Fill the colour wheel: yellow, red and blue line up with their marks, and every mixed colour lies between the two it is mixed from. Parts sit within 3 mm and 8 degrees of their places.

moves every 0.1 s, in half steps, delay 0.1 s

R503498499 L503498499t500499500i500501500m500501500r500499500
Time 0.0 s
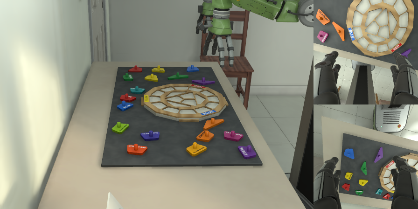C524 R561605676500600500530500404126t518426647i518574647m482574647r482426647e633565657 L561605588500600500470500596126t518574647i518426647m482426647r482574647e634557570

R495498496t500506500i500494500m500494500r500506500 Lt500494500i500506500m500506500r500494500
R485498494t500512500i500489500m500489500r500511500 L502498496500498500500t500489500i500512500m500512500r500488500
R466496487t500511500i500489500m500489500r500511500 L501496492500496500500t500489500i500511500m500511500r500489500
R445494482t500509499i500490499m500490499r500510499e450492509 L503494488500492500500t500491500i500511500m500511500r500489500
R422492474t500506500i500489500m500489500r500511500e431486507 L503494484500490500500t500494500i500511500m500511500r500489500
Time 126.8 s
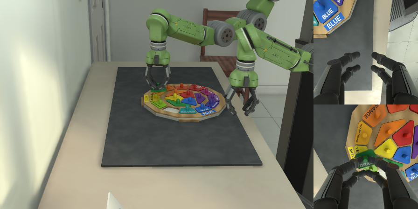C524 R506636590500600500598500480008t518488647i518512646m482506644r482494644e568592632 L576637539500600501600500499027t519521646i518479647m482479646r482521646e644599568

R542502416500566500500t500510495i500485493m500492496r500508496 L533492396
R534510432500560500500t500509496i500487494m500493497r500507497 L530492402498498499500
R527516449497552501500t500508496i500488495m500494497r500506497 L527492409
R518524469497538501500 L523494427
R510526483498524499500t500509496i500486494m500493497r500507497 L518494445
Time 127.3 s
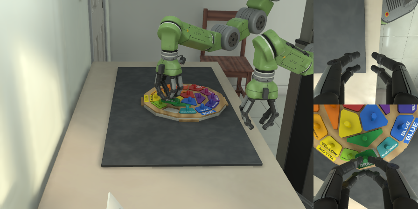C524 R515639570500600500574500433008t518488646i518512646m482506644r482494644e571594620 L584636512500600501600500500027t519521646i518479647m482479646r482521646e643596558

R505522493498512499500t500511496i500484493m500491496r500509496 L512496464
R502516501t500512495i500482492m500489495r500511495 L507496479
R501508503
Ri500483492r500510495
R503498503t500511496i500484493m500490496
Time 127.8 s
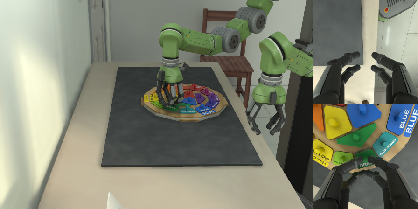C524 R515644568500600500568500427008t518488646i518511646m482506644r482494644e572596619 L586635504500600500600500500027t519521646i518479647m482479646r482521646e642595554

Rt500510496m500491496r500509496 L501498503
Ri500485494m500492496r500508496
R500502504500496500500t500509496i500486494m500493496r500507497
R499504506500492500500i500487495m500493497r500506497
Rm500494497
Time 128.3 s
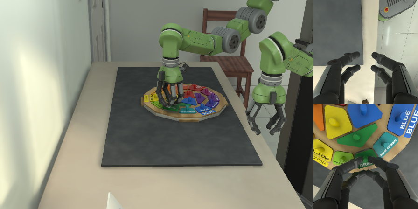C524 R515644569500600500570500428008t518488647i518512646m482506644r482494644e572596620 L586635504500600500600500500027t519521646i518479647m482479646r482521646e642595554

R501500503
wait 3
Ri500486494m500493497r500507497
R500498504
R499498506
hold
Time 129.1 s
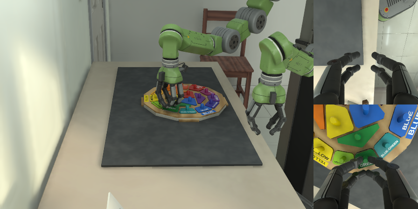C524 R515645569500600500571500430008t518488647i518512647m482506644r482494644e572596620 L586635504500600500600500500027t519521646i518479647m482479646r482521646e642595554

hold
hold
R503504503
R503508503500502500500
R501510503
R501510503
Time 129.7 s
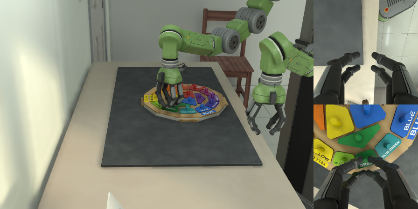C524 R515646569500600500571500429008t518488646i518512647m482506644r482494644e572597620 L586635504500600500600500500027t519521646i518479647m482479646r482521646e642595554

hold
Rt500509497i500483493m500491496r500509496
Rt500510496i500482492m500490495
hold
Rt500507497i500487495m500493497r500507497
Rt500502499i500496498m500498499r500502499
R501498503t500499500i500501500m500501500r500499500
Rt500499500i500501500m500501500r500499500
Rt500498500i500501500m500502500r500498500
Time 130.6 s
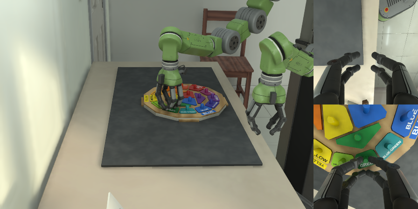C524 R515647569500600500570500429011t518487647i518514647m482507644r482493644e572597620 L586635504500600500600500500027t519521646i518479647m482479646r482521646e642595554

Rt500498500i500502500m500502500r500498500
R501496503t500495500i500505500m500507501r500493501
R501488503t500493500i500508500m500511502r500489502
R504478502i500505500m500510502r500490502
R509466500500496500500m500507501r500493501
R518460495500492500500
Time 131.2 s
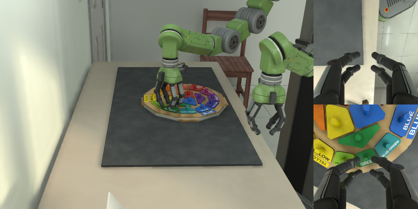C524 R515644569500600500570500429026t518479647i518521647m482518646r482482646e572596620 L586635504500600500600500500027t519521646i518479647m482479646r482521646e642595554

R531466485500486500500m500502500r500498500
R545478478500478500500
R563490471500472500500m500501500r500499500
R575496463500468500500
R587498457500466500500
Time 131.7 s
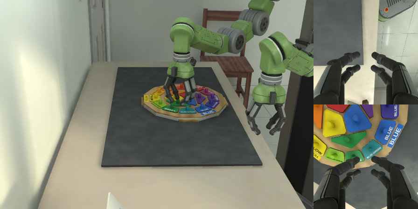C524 R527638563500600500582500443027t518479647i518521647m482521646r482479646e577596618 L586635504500600500600500500027t519521646i518479647m482479646r482521646e642595554

R593496453500466500500
R597488453501466498500
R596478455501466498500
R591476457500468500500
R582478462500468500500
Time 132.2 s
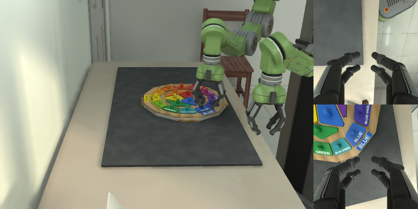C524 R552635551500600500596500472027t518479647i518521647m482521646r482479646e590597614 L586635504500600500600500500027t519521646i518479647m482479646r482521646e642595554

R568482469501470498500
R552486477501474498500
R535490485498482499500
R523492493498490499500
hold
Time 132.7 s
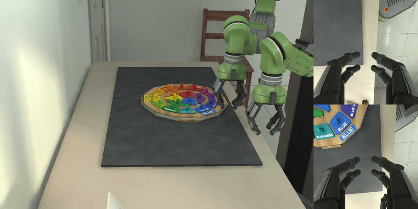C524 R566632543500600500600500494027t518479647i518521647m482521646r482479646e597594610 L586635504500600500600500500027t519521646i518479647m482479646r482521646e642595554

R504498502500498500500
hold
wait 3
R500498504
hold
hold
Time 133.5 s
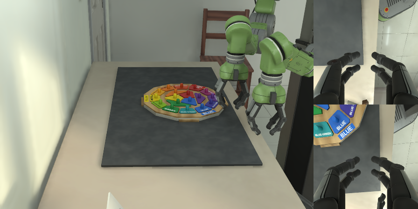C524 R567632543500600500600500496027t518479647i518521647m482521646r482479646e598594610 L586635504500600500600500500027t519521646i518479647m482479646r482521646e642595554

hold
hold
hold
hold
hold
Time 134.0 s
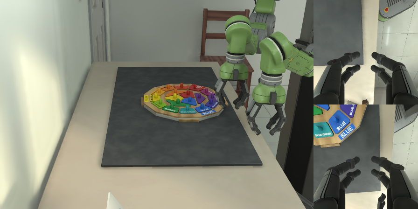C524 R567632543500600500600500496027t518479647i518521647m482521646r482479646e598594610 L586635504500600500600500500027t519521646i518479647m482479646r482521646e642595554

hold
hold
hold
hold
hold
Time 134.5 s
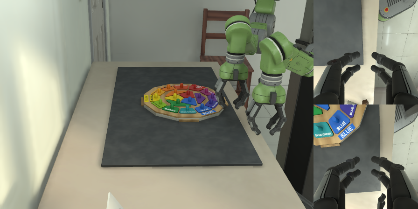C524 R567632543500600500600500496027t518479647i518521647m482521646r482479646e598594610 L586635504500600500600500500027t519521646i518479647m482479646r482521646e642595554

done
